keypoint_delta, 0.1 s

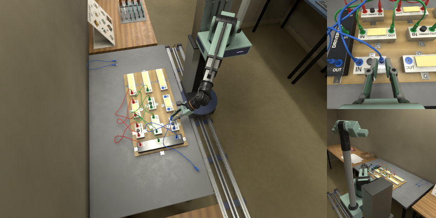R 72 1029 562, -70 70 -15, -21 0 98, 20. Base. Camera 1096, 0 86 52, 100 0 0

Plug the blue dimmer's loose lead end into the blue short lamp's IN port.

R509471499507507502509509502 B500500500
